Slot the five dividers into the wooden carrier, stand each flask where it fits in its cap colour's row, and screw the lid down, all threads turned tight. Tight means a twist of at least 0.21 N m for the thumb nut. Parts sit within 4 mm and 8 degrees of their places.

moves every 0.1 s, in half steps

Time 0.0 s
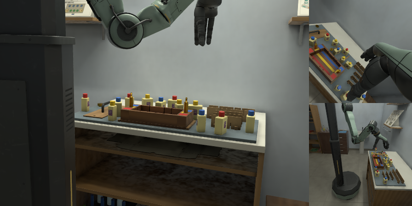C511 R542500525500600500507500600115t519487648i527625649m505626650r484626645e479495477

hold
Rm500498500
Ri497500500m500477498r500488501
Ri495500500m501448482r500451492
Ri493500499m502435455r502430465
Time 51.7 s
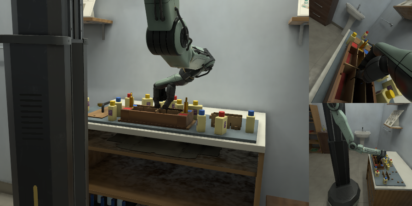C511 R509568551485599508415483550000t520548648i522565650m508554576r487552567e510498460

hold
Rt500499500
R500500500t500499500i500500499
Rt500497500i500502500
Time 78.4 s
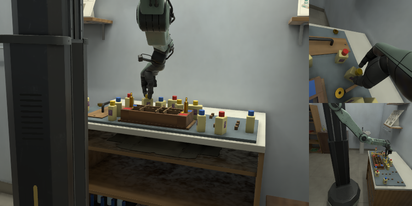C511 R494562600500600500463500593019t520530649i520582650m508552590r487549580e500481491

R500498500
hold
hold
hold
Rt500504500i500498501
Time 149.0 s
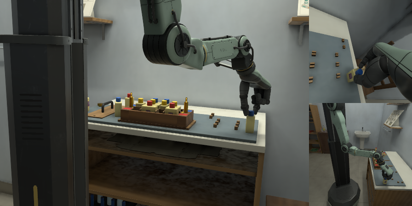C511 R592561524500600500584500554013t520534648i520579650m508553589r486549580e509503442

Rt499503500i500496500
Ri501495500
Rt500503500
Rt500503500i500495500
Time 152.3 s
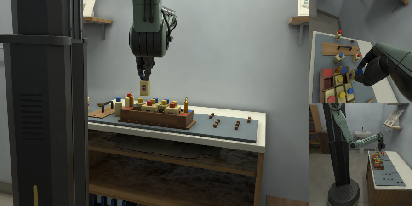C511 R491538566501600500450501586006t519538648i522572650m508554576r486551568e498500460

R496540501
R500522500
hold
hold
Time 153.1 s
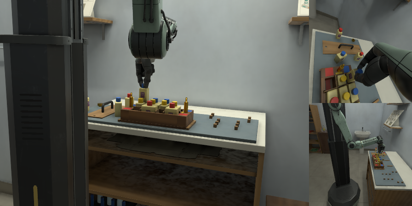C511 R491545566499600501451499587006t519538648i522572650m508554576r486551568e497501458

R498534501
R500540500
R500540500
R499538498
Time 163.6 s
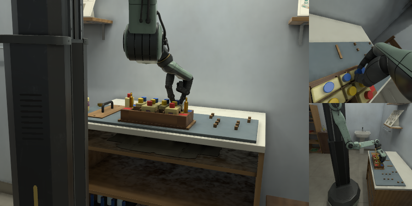C511 R526559554499600501595500532006t520537648i522571650m508554576r486552568e494502453

R500502500
Rt502510497i501491497
Rt500503499i500497499
Rt500499500i500501500
hold
Rt500499500i500501500
Ri500501500
Rt500497500i499503500
Rt501493500i499510500m500499503r500498503
Rt500492500i498512500m500499504r500497507
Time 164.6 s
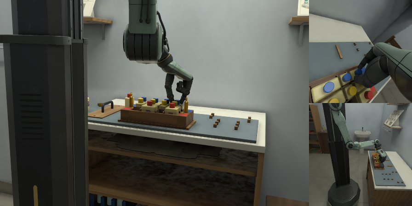C511 R526559554499600501595500532013t519532648i521575650m508554577r487552568e494502453

Rt500496500i498512500m500499509r500497508
Rt500501500i499504500r500498507
R500500500i500499500m500500504r500499505
Ri500496500m500500503
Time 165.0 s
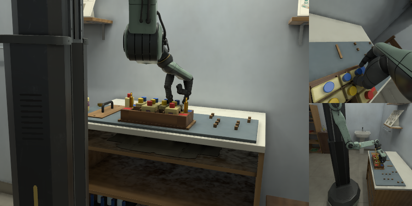C511 R526559554499600501595500532020t520530648i520585650m508553585r487548577e494502453

Rr500500502
Rm499500503
Rm499500503
R500496500
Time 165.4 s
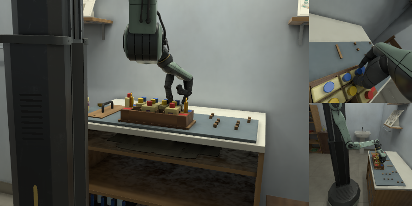C511 R526559554499600501595500532018t520530648i520582650m508552589r487548579e494502453

R497478503500498500500
R490462509500494500500
R472462526500480500500
R452470544500466500500
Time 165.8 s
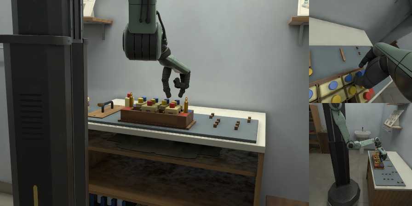C511 R522552558499600501591500543018t520530648i520582650m508552589r487548579e493502454

R438478556499456498500
R431482562500450500500
R428488565500448500500
R428490565500446500500
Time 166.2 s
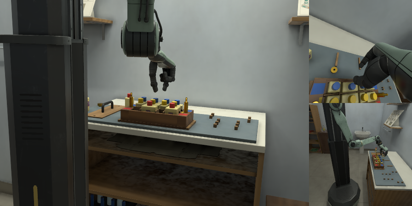C511 R506549572501600500568500573018t520530648i520582650m508552589r487548579e491500460

R428494565501446502500
R428496565501448502500
R428498565502448501500
R428500565502448501500
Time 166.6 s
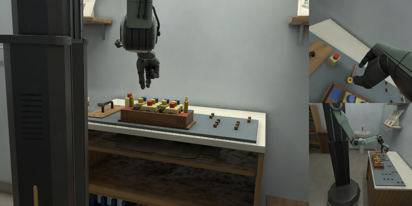C511 R490548586501600499533501594018t520530648i520582650m508552589r487548579e490496469

R431504562502448501500
R433506559502450501500
R441510551501458502500
R453514541501466502500
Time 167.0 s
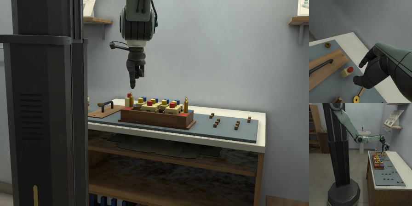C511 R476550598501600499498501600018t520530648i520582650m508552589r487548579e488489482

R472522526503478503500
R487526514503490503500
R497518505501496502500
hold
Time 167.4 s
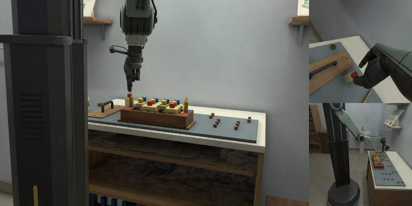C511 R473554602500600499490501600018t520530648i520582650m508552589r487548579e487485487

hold
hold
R499518498
R499534498500502500500
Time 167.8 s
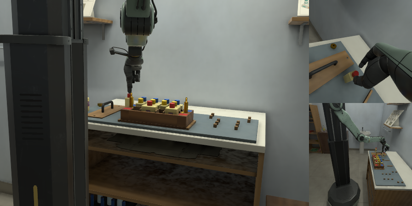C511 R473557601500600499491501600018t520530648i520582650m508552589r487548579e487485487

R499534498
R499526498
R499514498
hold
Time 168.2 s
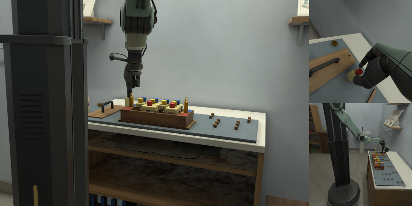C511 R473561601500600500491500600018t520530648i520582650m508552589r487548579e487484488

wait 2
Ri500498500
Rt500504500i501495500
hold
Rt500504500i501495500
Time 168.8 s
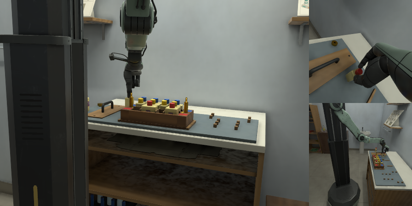C511 R473561601500600500491500600013t520534648i521578650m508552589r487548579e487484488

Rt499504500i500495500
Ri500495500
Rt500503500i500495500
Rt500504500i500495500
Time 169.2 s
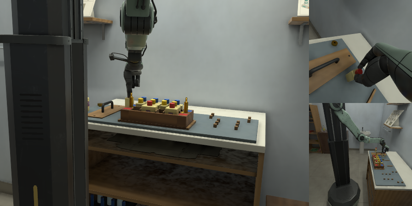C511 R473561601500600500491500600007t519536649i521574651m508552589r487548579e487484488

Rt500501500i500498500
Rt501504499i501495498m500500499r500500499
Rt501509497i502491496m500500496r500500497
Rt501511497i502489496r500500496
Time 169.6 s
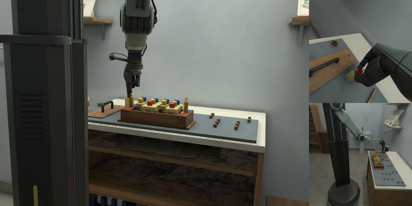C511 R473561601500600500491500600006t520537648i522572650m508553587r487548577e487484488

R500496500m500500496
R500474500t501511497m500500496r500500497
R501452498502502499500r500500497
R504442484500512500500m500500496r500500497
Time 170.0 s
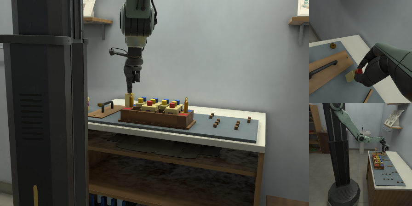C511 R473554600500600500493500600005t520538648i522572650m508553583r487548573e487486486

R506440469498522501500i501489497m500500496r500501497
R509442456500532500500r500501497
R512450443499542498500m500500497r500501497
R515454432498548499500m500500497r500501497
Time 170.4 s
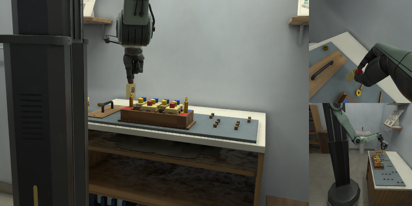C511 R476542590500600501521499598005t520538648i521572650m508553579r487549570e486493475

R517456425498554501500
R519460423498556499500m500501498r500502499
R518464421498558499500
R518468421498558499500
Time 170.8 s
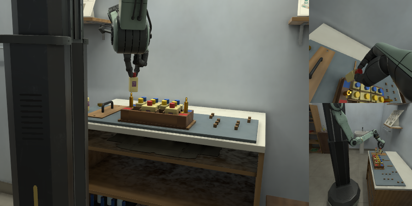C511 R480533572499600501560499580006t520538648i521572650m508554576r487551568e484498464

R518474421496558499500
R517480423496558499500
R517492425496556499500
R515508432498550499500
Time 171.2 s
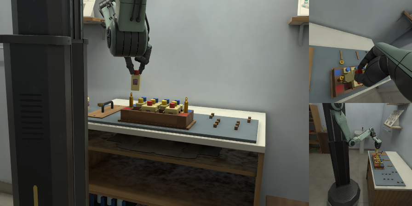C511 R484530555499600501588500548006t520538648i521572650m508554576r487551568e483500458

R512536451498536499500
R507554473498520499500
R503552489498510499500
R501538496
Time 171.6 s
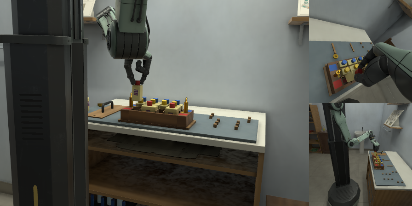C511 R485540550500600500594500535006t520538648i521572650m508554576r487551568e483501455

R500520500498500501500
hold
hold
hold
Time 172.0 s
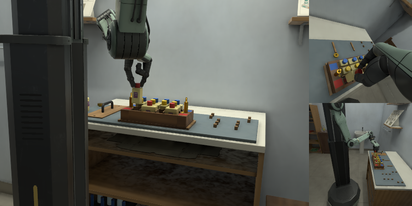C511 R485542550500600500594500535006t520538648i521572650m508554576r487551568e483501454

R499508498
R501518498498500501500
R501528498
R500534500
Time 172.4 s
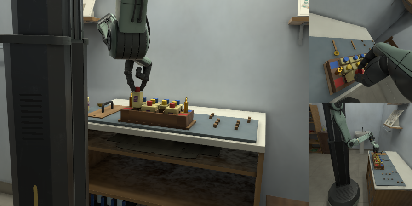C511 R485547550500600499594501535006t520538648i521572650m508554576r487551568e483502454

R500538500
R499540498
R499538498
R500532500
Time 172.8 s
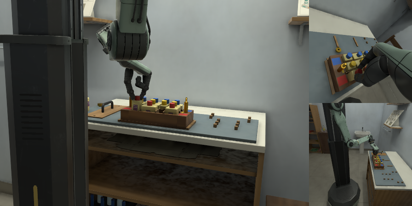C511 R485556549500600499594501535006t520538648i521572650m508554576r487551568e483502453

R500524500
R500518500
R500510500
hold
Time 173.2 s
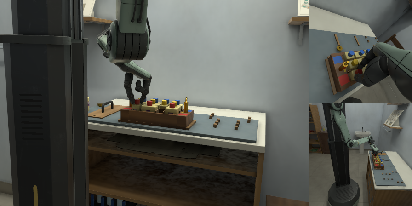C511 R485559550500600499594501535006t520538648i521572650m508554576r487551568e483502453

hold
Rt500505499i501495499
Rt499500500i500499500
Rt500499500i500501500
hold
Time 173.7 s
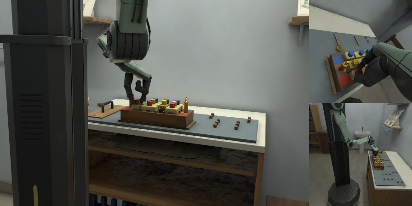C511 R485559550500600499594501535008t519536649i521573650m508554576r487551568e483502453

Rt501500500i500501500
Rt501499500i500501500
Rt500495500i499506500m500500501r500500501
Rt500492500i499509500m500501504r500498505
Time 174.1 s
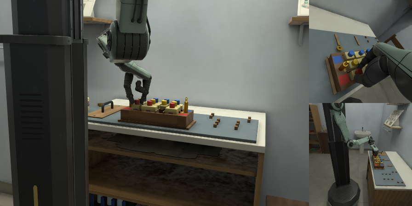C511 R485559550500600499594501535011t520535649i521575650m508554576r487551568e483502453

Rt500494500i499507500m500499508r500497508
Rt500498500m500499505r500497508
Rt500501500m500499507r500499506
Rm500499506r500500504
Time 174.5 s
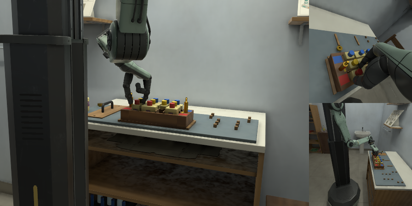C511 R485559550500600499594501535019t519529649i520582650m508553583r487548577e483502453

Rm500500506
hold
R500490500
R500474500m500500501
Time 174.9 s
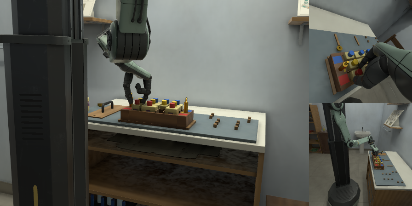C511 R485558550500600499594501535018t520530649i520582650m508553589r487548579e483502453

R502456499
R502440499
R500432500
R498430501
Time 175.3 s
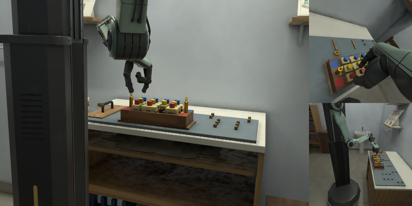C511 R485546550500600499594501535018t520530649i520582650m508552590r487548579e483502454

R500440500
R500454500
R500472500
R500488500
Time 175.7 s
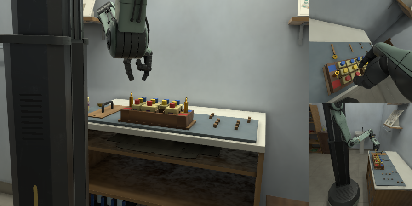C511 R485535550500600499594501535018t520530649i520582650m508552590r487548579e483501456

hold
hold
hold
B499500505
B498500514
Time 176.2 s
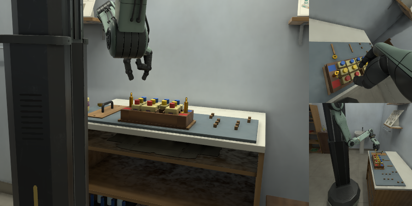C511 R485535550500600499594501535018t520530649i520582650m508552590r487548579e482501456

B496500524
B494500533
R496500499 B493500542
B492500549
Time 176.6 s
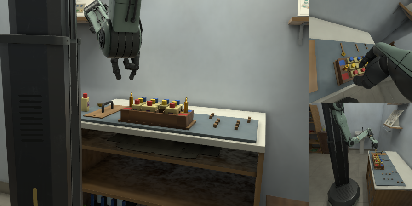C511 R470535550500600499590501544018t520530649i520582650m508552590r487548579e477501457

B491500554
B490499558
B489499562
R498500501 B489499563
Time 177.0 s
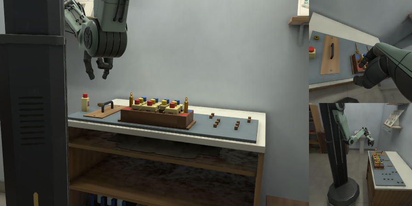C511 R443535547500600499580501560018t520530649i520582650m508552590r487548579e466501457

B489499561
B490499559
B491499556
B491499551
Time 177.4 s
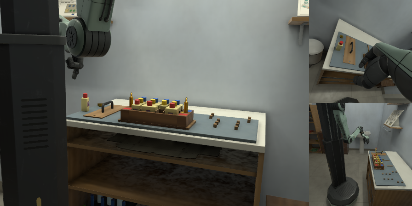C511 R416535539500600499568501573018t520530649i520582650m508552590r487548579e456501455

B492500544
B494500536
B495500529
R504500501 B497500520
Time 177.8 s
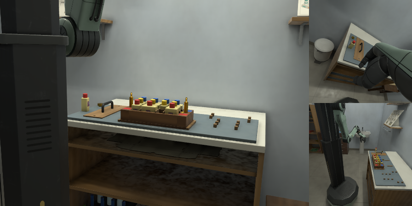C511 R400535532501600499559500581018t520530649i520582650m508552590r487548579e450501452

B499500509
hold
hold
R507490517500492500500
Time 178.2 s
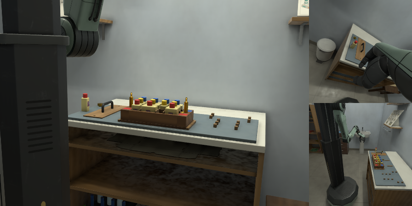C511 R398535531500600499557501582018t520530649i520582650m508552590r487548579e449501452

R513484534500482500500
R523490554500474500500
R529502571500466500500
R535512584502458501500
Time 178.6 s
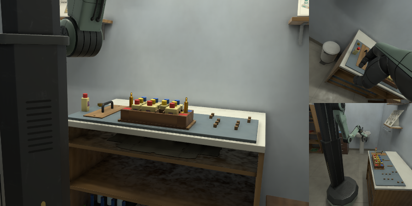C511 R403533542501600498541501591018t520530649i520582650m508552590r487548579e452501455

R539518593502454501500
R542522595502452501500
R540526597502452501500
R540530595502454501500
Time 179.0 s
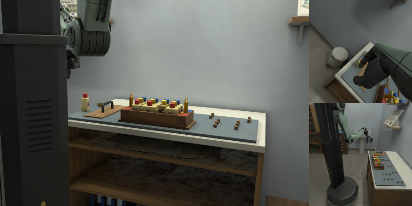C511 R411538563501600498505501600018t520530649i520582650m508552590r487548579e457500462

R540532595502454501500
R537534592503454503500
R535536586503458503500
R532536572504464501500
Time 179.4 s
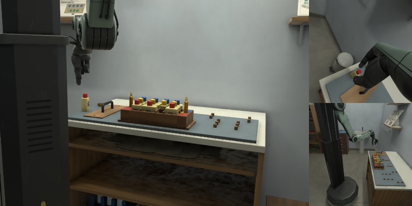C511 R419546583501600499471502596018t520530649i520582650m508552590r487548579e460495475

R526534557502472501500
R516532535502484501500
R506528515502492501500
R501518502
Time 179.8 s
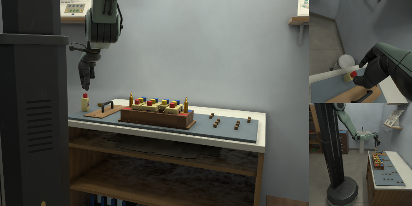C511 R423553592500600499457501590018t520530649i520582650m508552590r487548579e462491484

hold
hold
hold
R498500501
